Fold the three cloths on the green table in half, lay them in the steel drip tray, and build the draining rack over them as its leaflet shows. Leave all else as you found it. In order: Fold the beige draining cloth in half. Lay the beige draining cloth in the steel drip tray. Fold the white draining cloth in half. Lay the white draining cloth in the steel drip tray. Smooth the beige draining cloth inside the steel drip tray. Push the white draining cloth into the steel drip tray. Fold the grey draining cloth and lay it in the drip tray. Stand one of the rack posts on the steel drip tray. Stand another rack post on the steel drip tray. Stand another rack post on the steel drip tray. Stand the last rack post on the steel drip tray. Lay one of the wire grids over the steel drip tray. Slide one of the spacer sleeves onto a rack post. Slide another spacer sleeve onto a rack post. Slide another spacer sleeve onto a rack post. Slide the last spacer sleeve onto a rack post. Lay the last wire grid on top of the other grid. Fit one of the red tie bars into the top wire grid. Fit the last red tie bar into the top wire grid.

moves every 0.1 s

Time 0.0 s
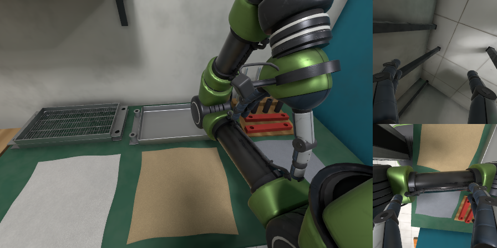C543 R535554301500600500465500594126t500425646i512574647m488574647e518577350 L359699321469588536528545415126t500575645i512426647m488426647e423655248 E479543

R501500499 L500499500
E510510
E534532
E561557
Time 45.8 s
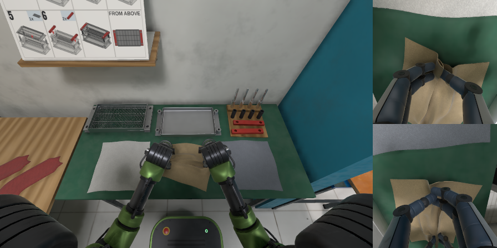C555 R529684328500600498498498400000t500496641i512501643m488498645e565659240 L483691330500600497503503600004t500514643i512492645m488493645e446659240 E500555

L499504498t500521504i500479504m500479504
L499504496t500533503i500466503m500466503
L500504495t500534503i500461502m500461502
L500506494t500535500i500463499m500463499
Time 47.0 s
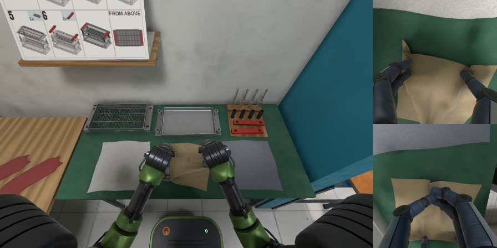C555 R529684328500600498498498400000t500496641i512501643m488498645e565659240 L483691327500600497503503600094t500557644i512445646m488446646e444658237 E500555

L500502496t500466498i500522500m500521500
L500502494t500473497i500517499m500515499
L499502493499500500500t500481498i500512499m500511499
L499502493t500489499i500509499m500508499
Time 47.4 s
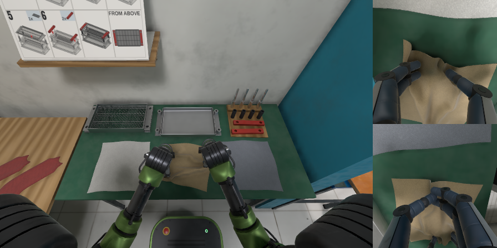C555 R529684328500600498498498400000t500496641i512501643m488498645e565659239 L483691326500600498503502600044t500527643i512465646m488466646e444658236 E500555

L500501494t500495501
L500501495t500498501
L500501495t500500501m500502500
L500502494i500501501
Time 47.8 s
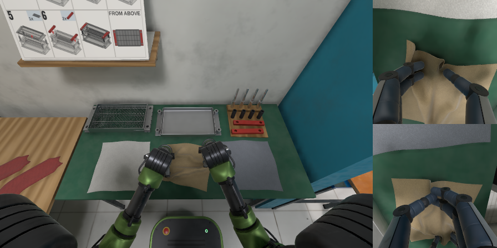C555 R529684328500600498498498400000t500496641i512501643m488498645e565659239 L483691325500600498503502600036t500525644i512472645m488471646e443658235 E500555

L500502494t500514501i500492501m500492501
L500502494t500525501i500484501m500484501
L500502494t500533499i500479500m500479500
L500502495t500534498i500484500m500484500
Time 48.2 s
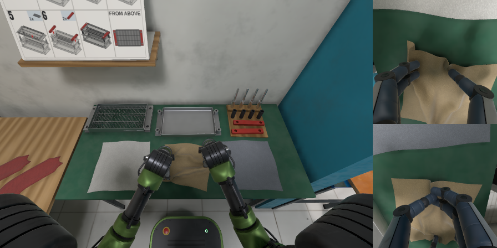C555 R529684328500600498498498400000t500496641i512501643m488498645e565659240 L483691323500600498503502600064t500540645i512459647m488459647e442658234 E500555

Lt500528497
L500501497t500518497
L500501496t500510498i500495500m500497500
L500501496t500507499i500494500m500496500
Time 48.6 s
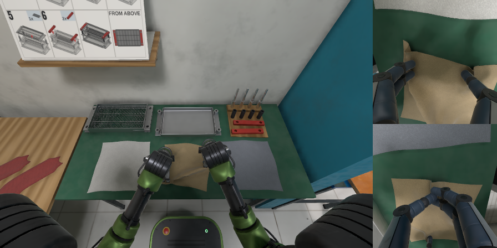C555 R529684328500600498498498400000t500496641i512501643m488498645e565659239 L483691322500600497503503600090t500561644i512454647m488452647e442658233 E500555

Lt500504500i500493500
Lt500501500i500492500m500495500
L500502498t500498501i500491500
Lt500495501i500491500m500494500
Lt500494501
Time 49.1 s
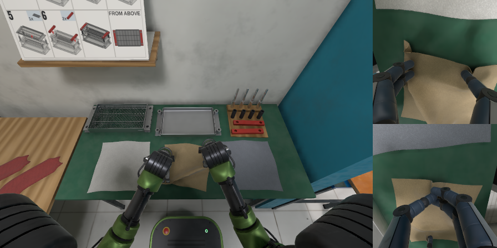C555 R529684328500600498498498400000t500496641i512501643m488498645e565659239 L483691322500600497503503600092t500560645i512451647m488451647e442658233 E500555

Lt500493501i500492500m500494500
Lt500493501i500492499
Lt500493501
Lt500493500
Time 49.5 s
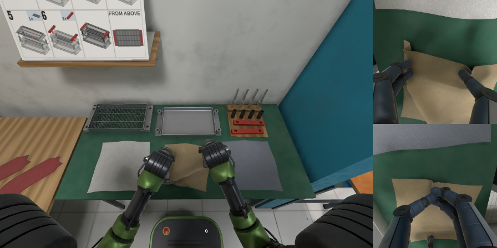C555 R529684328500600498498498400000t500496641i512501643m488498645e565659239 L483691322500600497503503600090t500556645i512447646m488449647e442658233 E500555

Lt500493500
L499500497t500493501i500498500
L499494497i500499500
L499488497t500495500i500501500
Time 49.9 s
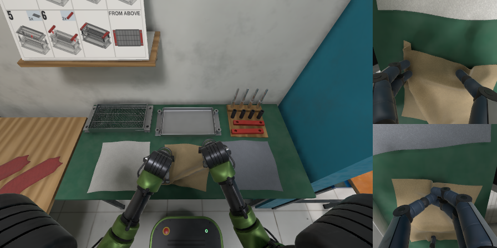C555 R529684328500600498498498400000t500496641i512501643m488498645e565659239 L483690321500600497503503600087t500549646i512444646m488447647e442658233 E500555

L500484498t500497500i500504500m500500499
L500485499t500501500i500505501m500503500
L500490500t500503500
L500495499t500503500
